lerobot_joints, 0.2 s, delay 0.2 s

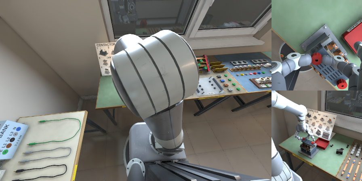R joints -85 17 -68 119 1 65 30, 451 184 132, 1 0 -100, 77 -64 0, 19, tips 0 -23 158, 30 95 176, 0 20 160, -30 95 176. Torso joints 644. Base. Head -3 56. Camera 11 153 702, 56 -3 -83, -6 -100 0
{"j1.pos": -85.4, "j2.pos": 16.9, "j3.pos": -67.8, "j4.pos": 118.7, "j5.pos": 1.3, "j6.pos": 65.4, "j7.pos": 29.5, "grip.pos": 12, "thumb_x.pos": 0.0, "thumb_y.pos": -22.6, "thumb_z.pos": 157.6, "index_x.pos": 30.3, "index_y.pos": 94.6, "index_z.pos": 176.0, "middle_x.pos": 0.0, "middle_y.pos": 19.6, "middle_z.pos": 159.7, "ring_x.pos": -30.3, "ring_y.pos": 94.9, "ring_z.pos": 176.1, "t1.pos": 644.4, "forward.pos": 0.0, "left.pos": 0.0, "turn_left.pos": 0.0, "pan.pos": -3.4, "tilt.pos": 55.8}

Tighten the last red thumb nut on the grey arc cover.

{"j1.pos": -78.0, "j2.pos": 13.3, "j3.pos": -58.3, "j4.pos": 118.6, "j5.pos": -3.4, "j6.pos": 64.1, "j7.pos": 1.1, "grip.pos": 16, "thumb_x.pos": 0.0, "thumb_y.pos": -25.6, "thumb_z.pos": 157.6, "index_x.pos": 30.3, "index_y.pos": 94.2, "index_z.pos": 176.2, "middle_x.pos": 0.0, "middle_y.pos": 21.6, "middle_z.pos": 159.7, "ring_x.pos": -30.3, "ring_y.pos": 95.0, "ring_z.pos": 176.0, "t1.pos": 644.3, "forward.pos": 0.1, "left.pos": 0.0, "turn_left.pos": 0.0, "pan.pos": -3.4, "tilt.pos": 55.8}
